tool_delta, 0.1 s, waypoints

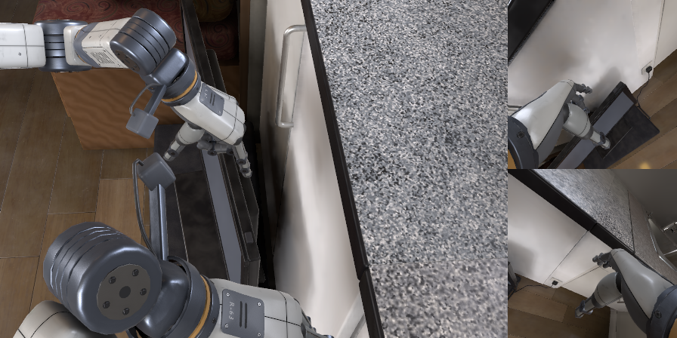R 16 507 152, 0 100 0, 100 0 -1, 96, tips 15 -12 123, 21 106 124, 4 106 125, -13 107 122, -28 104 102. L -47 619 459, -16 99 2, -98 -16 7, 67, tips 15 12 123, 21 -106 124, 5 -33 94, -9 -29 98, -19 -33 96. Camera 1471, 2 81 58, 100 -3 0

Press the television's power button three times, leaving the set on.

R500500500 L535481555497500501499t500500500i500500500m500506488r501506489l503504494
